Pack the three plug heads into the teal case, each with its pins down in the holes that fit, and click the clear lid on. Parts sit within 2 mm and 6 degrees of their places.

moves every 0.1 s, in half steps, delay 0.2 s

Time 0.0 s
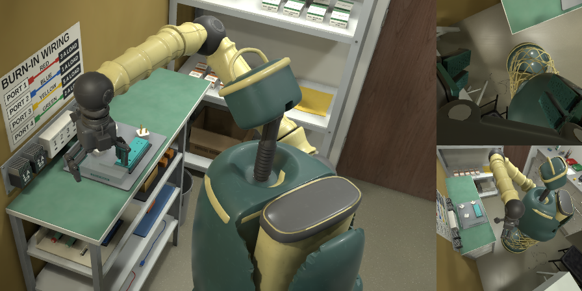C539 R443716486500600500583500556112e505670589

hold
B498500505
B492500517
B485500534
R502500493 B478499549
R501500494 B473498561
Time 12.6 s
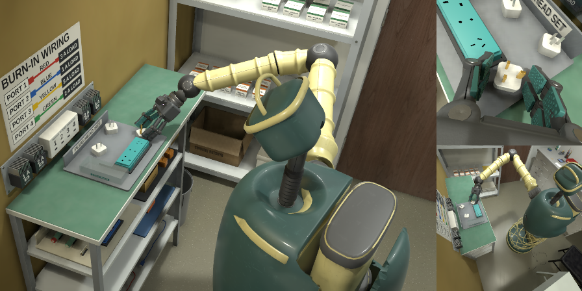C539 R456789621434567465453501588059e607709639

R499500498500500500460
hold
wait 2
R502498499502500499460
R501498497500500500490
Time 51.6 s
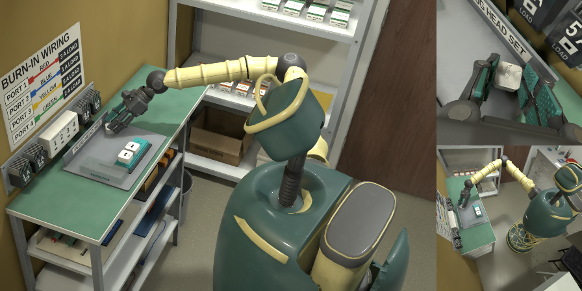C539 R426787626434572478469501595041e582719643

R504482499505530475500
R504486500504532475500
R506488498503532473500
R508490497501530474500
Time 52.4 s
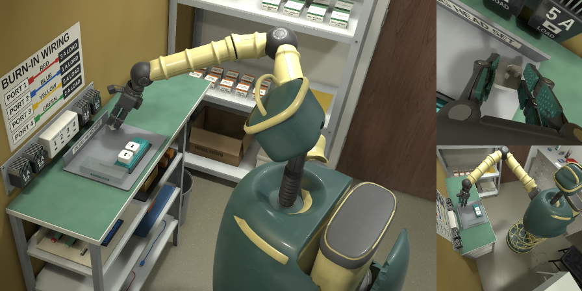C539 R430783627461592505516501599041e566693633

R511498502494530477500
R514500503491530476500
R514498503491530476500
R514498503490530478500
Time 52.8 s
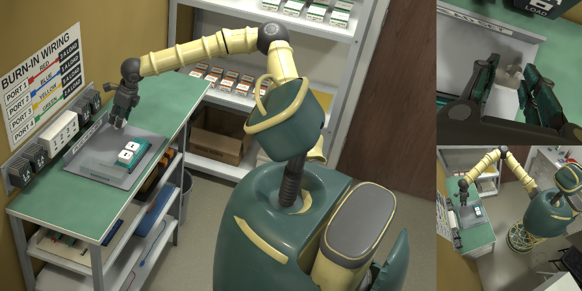C539 R432782627480598507538501593041e558688628

R515498505488530479500
R515500507485530478500e473506495
R515500507486530480500e474512499
R515502505484530480500
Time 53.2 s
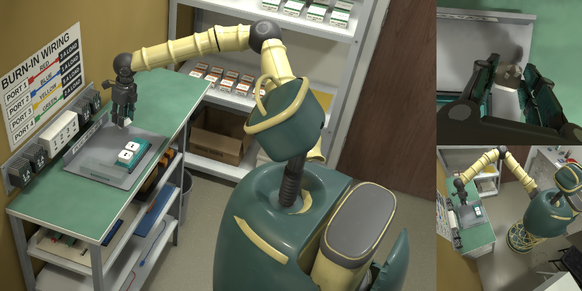C539 R436782629497600501558501582041e551687626

R515500505482530481500
R515498507483530483500
R515500507481530484500
R515502507479530484500
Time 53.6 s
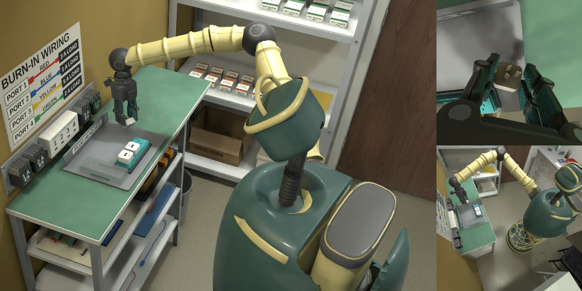C539 R439782630510599488575500566041e548689626

R514502508480530486500
R514502508481530488500e501528515
R515504507479530489500
R514506508477530489500
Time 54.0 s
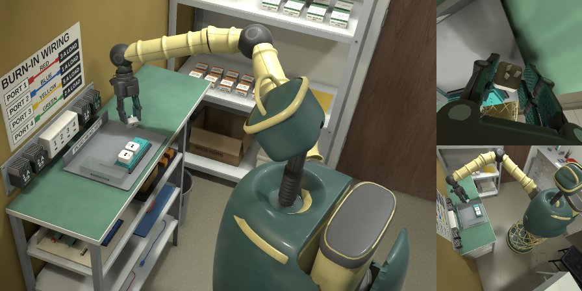C539 R442782632515595473587500550041e546692627

R511506507476530492500
R508506505476530494500
R508506504476530494500
R508510504476530494500
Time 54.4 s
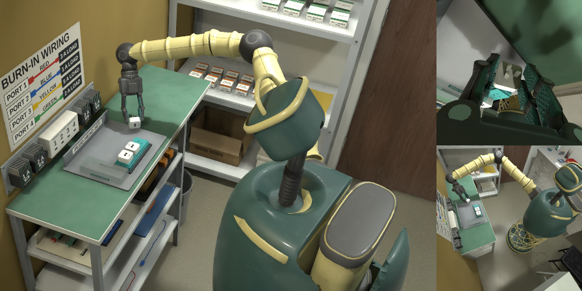C539 R444784634514587453596500529041e548698630

R505512502475530496500
R503510503477528500500e527536520
R503506501485518501500e518526515
hold
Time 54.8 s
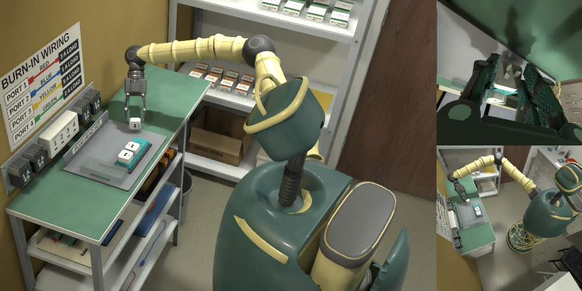C539 R446786634504577437600500507041e551704634

hold
hold
hold
hold
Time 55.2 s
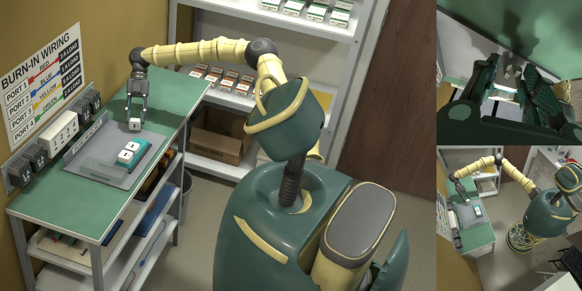C539 R446786634501574433600500501041e554707636

R502500499
hold
hold
hold
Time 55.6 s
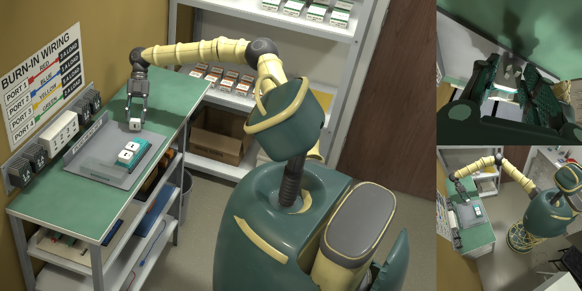C539 R446787635501574433600500501041e554707636

R500510500
R499518498
R499514498
hold
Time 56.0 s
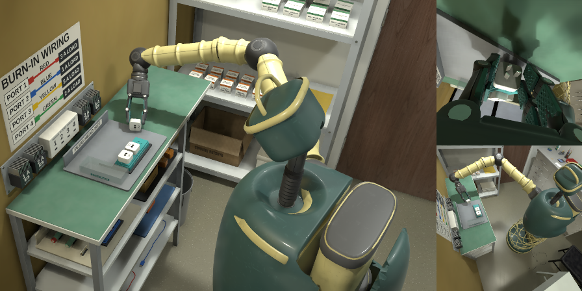C539 R446788635501575433600500502041e554708636

R500502500500500500500
hold
R499502498499500498519
R499502498502500499500
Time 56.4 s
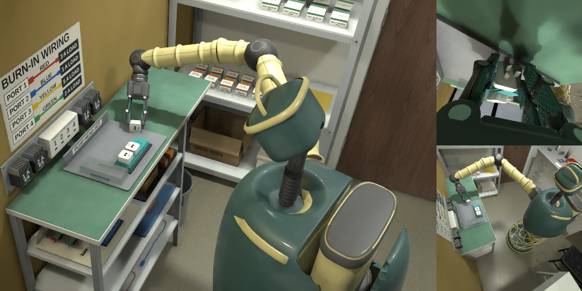C539 R446789635501574432600501502041e554709636

hold
hold
R499496498502500499500
R499496498515500499500
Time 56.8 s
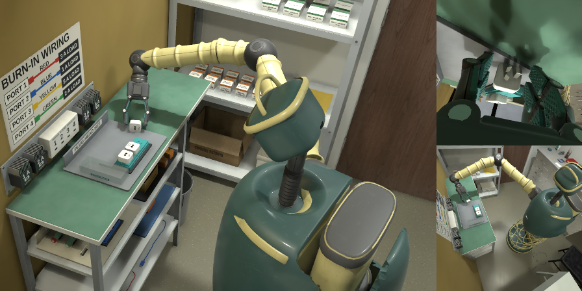C539 R446789635501574433600500502060e554709636

R499494496530500500500
R501492491537500501500e514448486
R500492489537500501500e515448484
R501496491536500499500e510448481
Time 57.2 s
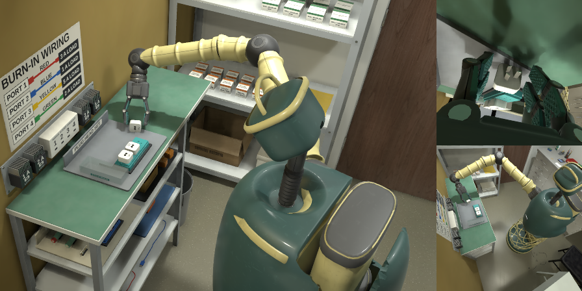C539 R446789634501585447600500502060e555701634

R500496489536500499500e504444477
R500494487537500501500
R500494487537500501500
R501496487536500499500
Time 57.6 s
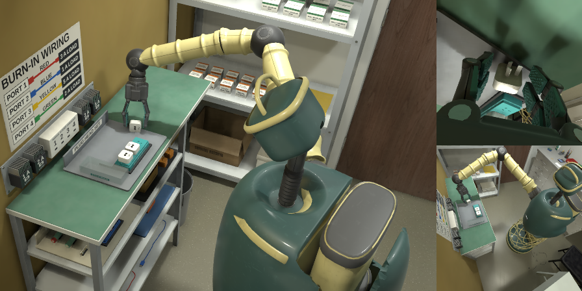C539 R446788632500595468600500502060e557692630

R501498485536500499500
R499498485536500499500
R499498485536500499500e474440452
R501498485537500501500e470440447
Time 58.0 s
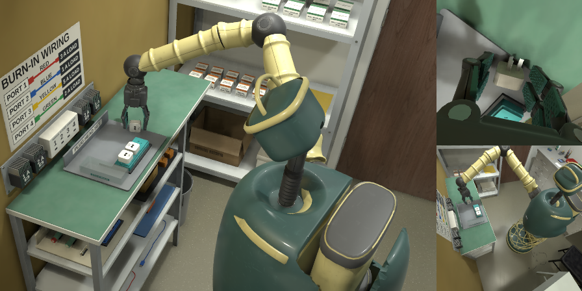C539 R447788629500600498600500502060e553675620

R501500487537500501500e463438439
R500498487536500499500e453442432
R499498485536500499500e447444426
R500500487536500499500
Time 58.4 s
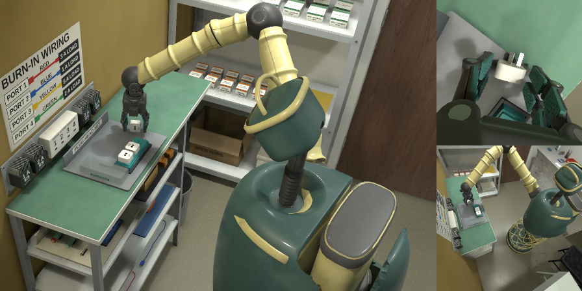C539 R447788627499597525600500502060e545663608

R501500491536500499500
R499502492537500501500
R499502492534500500500
R500500494521500499500
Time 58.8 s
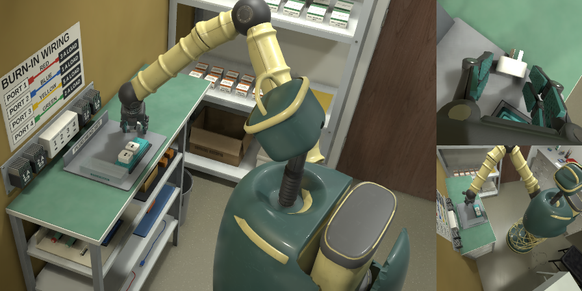C539 R447788625499589547600500502060e536655594

Re488498485
hold
R501500502500500500500
R499498498500500500460
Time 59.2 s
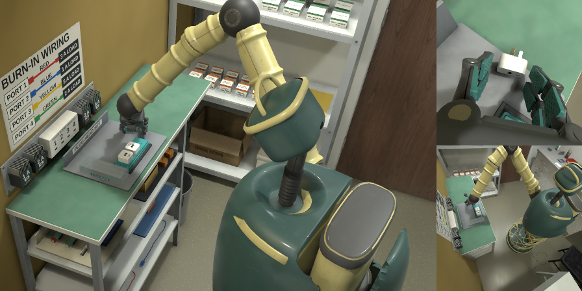C539 R447789624499582557600500502060e527651583

R499500498500500500460
R500500500500500500460
R500500500500500500460
R500496500498500501500
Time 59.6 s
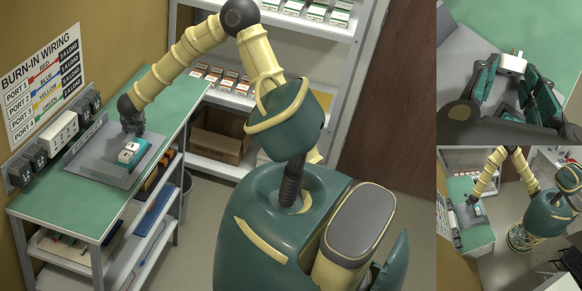C539 R447788624499582557600500502041e527651583

R501470502485504499500
R501442502472508500500e577500559
R502436499466508500500e588508572
R505446496464508501500e581518570
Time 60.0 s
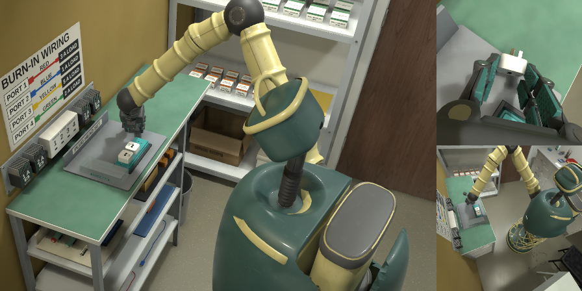C539 R447782624500587549600500499041e535650589

R503460490462508501500
R504470488463508503500
R505482485463508503500
R506492483463508503500
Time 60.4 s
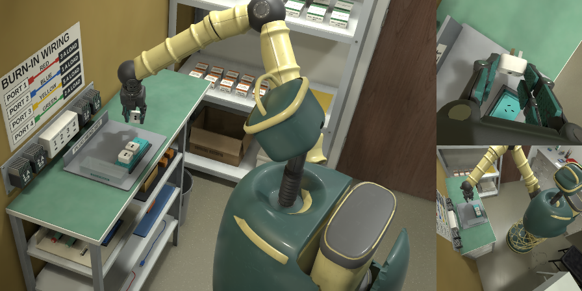C539 R447774623502596527600500494041e547654599

R506498481463508503500
R507500478463508505500e540550556
R508500476463508505500
R510502475463508505500
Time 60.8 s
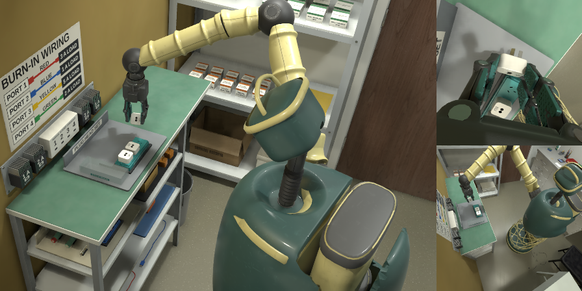C539 R449772618500600498599500487041e558664613

R508502476464508507500
R507502474462508508500
R510502475462508508500e540558545
R509502478462508508500e539560543
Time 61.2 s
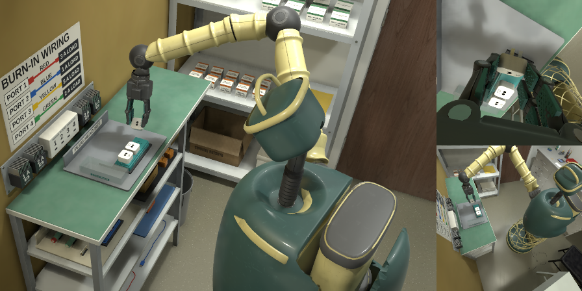C539 R451772613494596472598500482041e566674622

R508502480462508508500e538562539
R508502480465508509500e537562537
R506504483465508509500
R508506486463508509500
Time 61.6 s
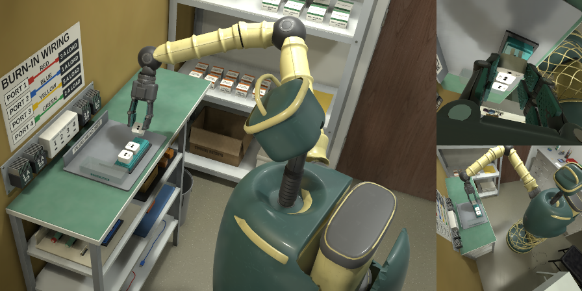C539 R453773609487585448597500476041e574686631

R505506490464508511500
R504506494466508511500
R503506497471508509500
R502506499477506508500
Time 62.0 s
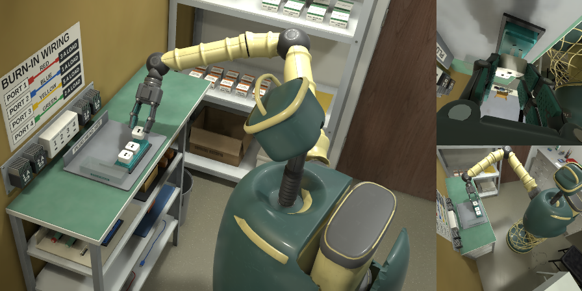C539 R454774607478568430595500470041e581699637

R502504499485504506500
R502502499492502503500
R499500498
hold
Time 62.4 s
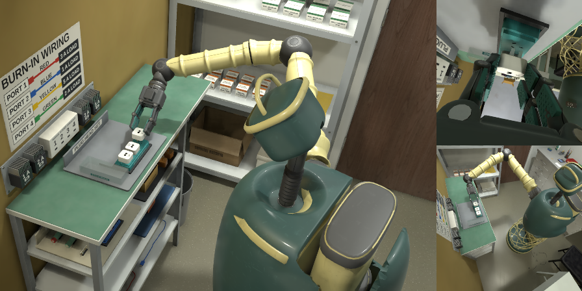C539 R454775607473558423594500467041e584705639

hold
hold
R499502498
R497506499
R497510499
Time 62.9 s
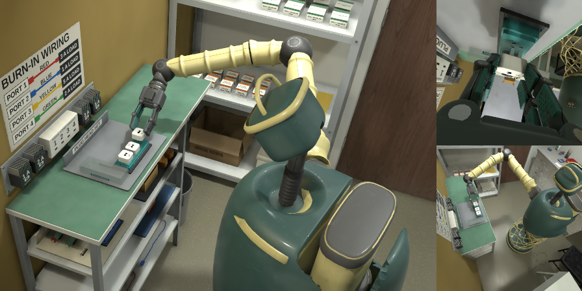C539 R454775607473558423594500467041e584705639

R500512500
R502516499
R502518499
R500518500e500514504
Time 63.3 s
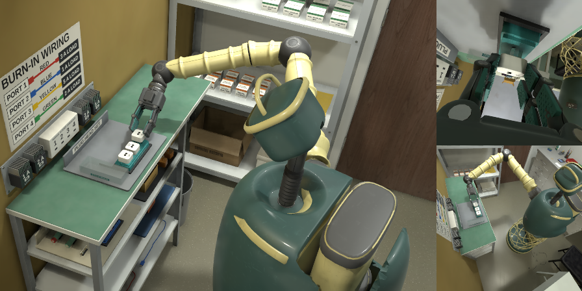C539 R454777607473558423594500467041e583705639

R499518498
hold
R500502500
hold
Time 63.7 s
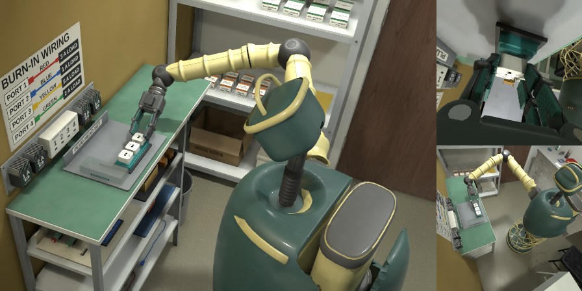C539 R454782607473558423594500467041e582708640

hold
R499500498500500500535
hold
hold
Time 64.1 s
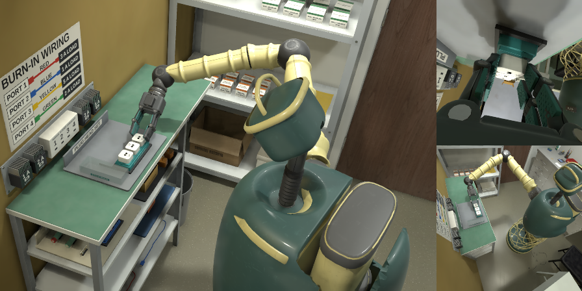C539 R454781607473558423594500467042e583708640

hold
R499498498502500499500
R497490499511490496500
R496482495523480494500
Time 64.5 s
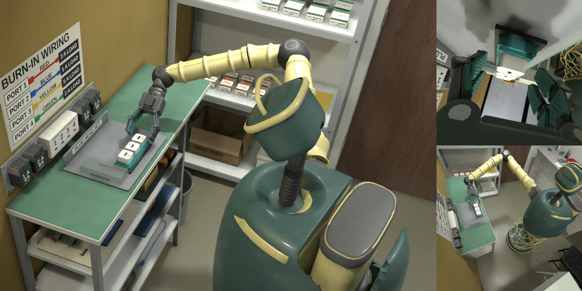C539 R454782607473558423594500467076e582708640

R492478490529476491500
R491482488530474493500
R488486485528472496500
R487490481528472496500
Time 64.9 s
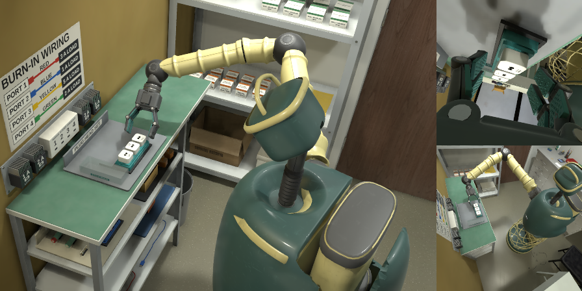C539 R453779606484568429598500478076e576700637

R484492474526472497500e447460473
R480492469525470499500e447464473
R479496467524468502500e447466473
R476498464522468502500e447466471
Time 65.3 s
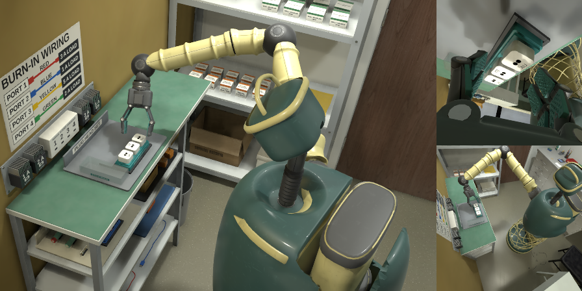C539 R450777601501583444600500501076e562689630

R474498458520468503500e446470469
R473498455520468503500e448472468
R472498453518466504500
R472498453515464507500
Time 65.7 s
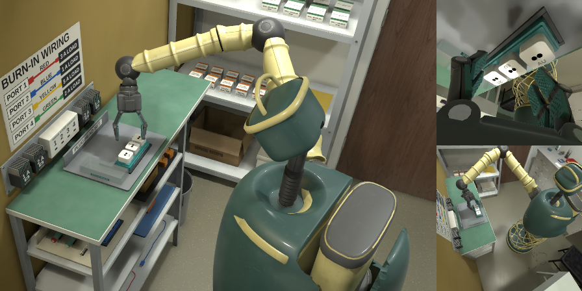C539 R446776595510590458597500523076e553683625

R471498451514464508500
R471498451514466508500e455484472
R471498451514466508500e458488473
R472500453511464507500
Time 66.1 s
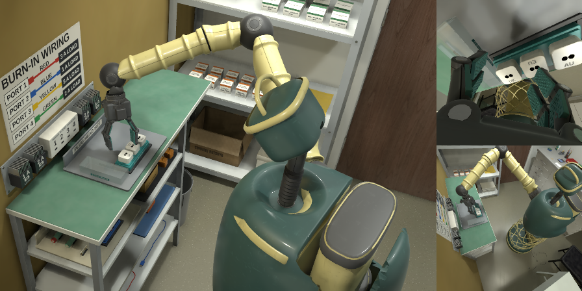C539 R440776585515595472588500548076e542678618

R475500456510464509500
R477498460510466509500
R480498465508466510500
R482498468509464512500e486496490
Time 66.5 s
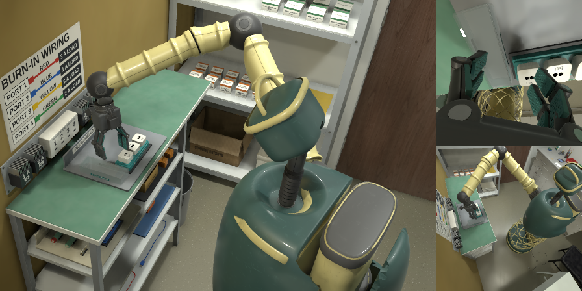C539 R433776574514598486570500572076e532675611

R487498475509464514500e496498495
R493500481507466514500
R497498486508466516500
R500498494506468517500
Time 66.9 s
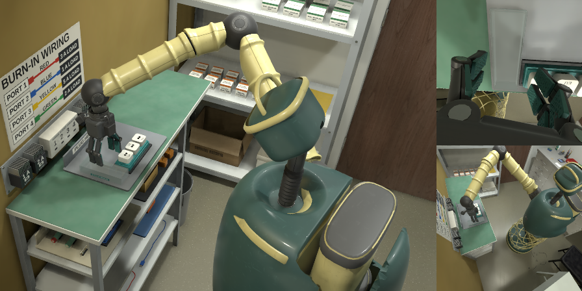C539 R430776568509599495551500586076e530674609

R501498497503480509500
hold
hold
hold
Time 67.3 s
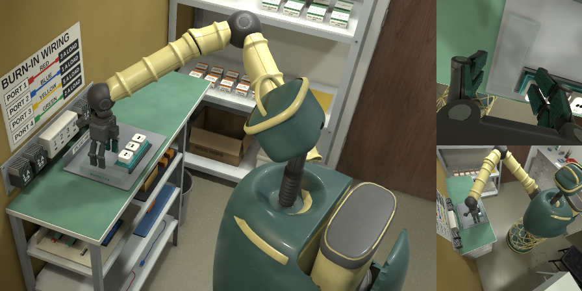C539 R430775566500600500532500595076e533673609

R488520507
R474542512500502500500e470530507
R474556510497502499500
R484556508
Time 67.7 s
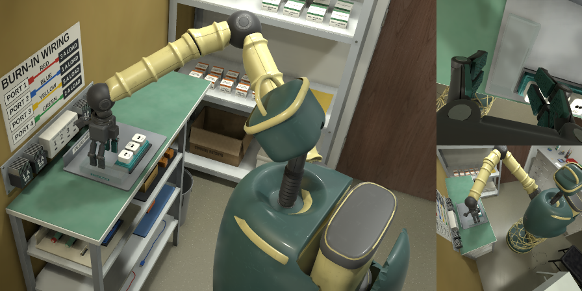C539 R429777567500600500532500595076e531674609

R495546504
R497532499
R499518498
R500506500
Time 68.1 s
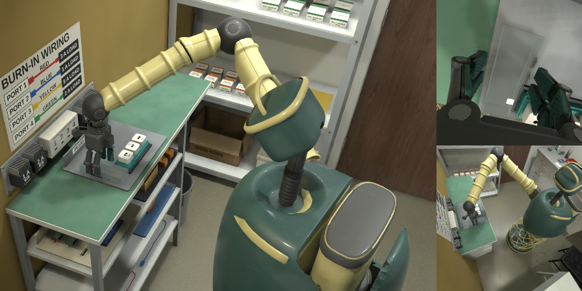C539 R425788569501600499532501595076e526680610

hold
hold
R500500500500500500460
R500500500500500500460
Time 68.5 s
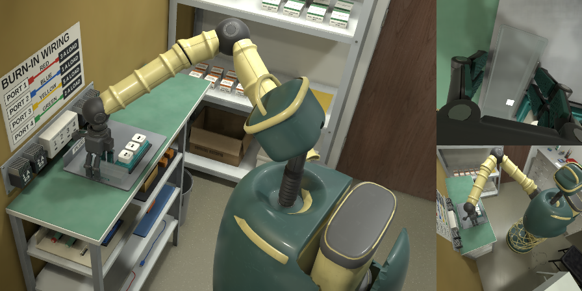C539 R425791568500600499532501595076e525681610

R500500500500500500460
R500500500500500500460
R499494498500504500490
R502466499500516500490e511482494
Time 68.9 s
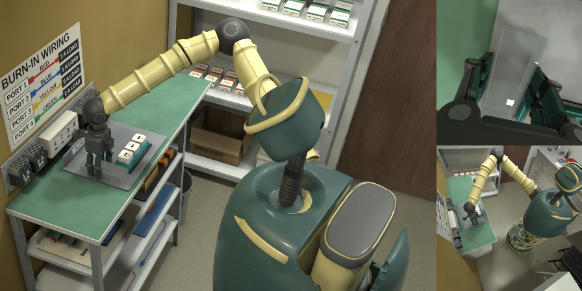C539 R425791568500600499532501595056e525681610

R505436502502530499490e524464489
R509428507500538500500e530458489
R513442512500540500500e531462491
R518462519500540500500e530470493
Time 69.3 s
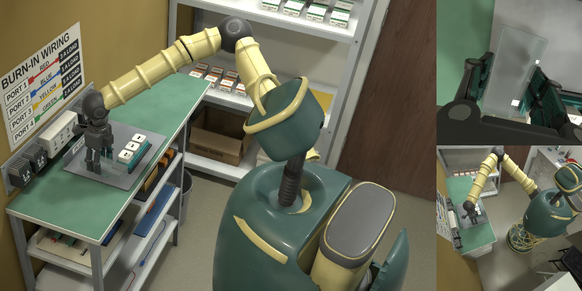C539 R425784569500600499543501590056e527677609

R522474524500538500500e531474497
R527486526500538500500e532478499
R530494529500538500500e530482502
R531500533499538498500e531484503
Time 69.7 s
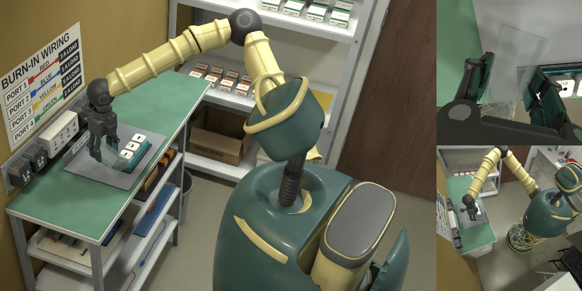C539 R429775573500600499568501573056e534670608

R532498535499538498500e533484503
R535500536502538499500e535486502
R535498536502540499500e535484502
R534498534500540500500
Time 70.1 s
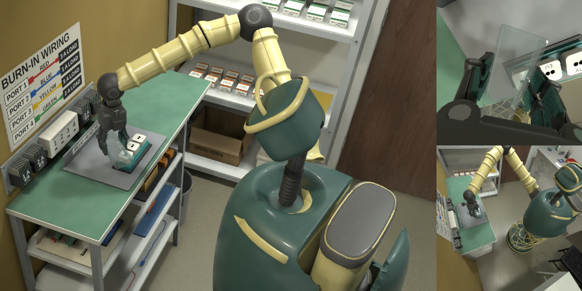C539 R436774580500600499586501551056e541666609

R531498533500538500500
R531500531500538500500
R528500530502538499500e526486497
R527502526501538497500
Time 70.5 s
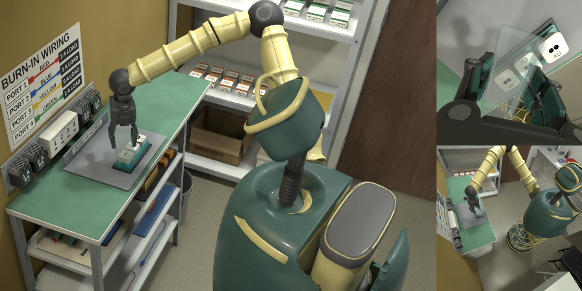C539 R444774588499600500598501520056e551661608

R523504521499538498500
R516506515500538500500
R510508511502538499500e502486489
R505506507502532499500e497490491
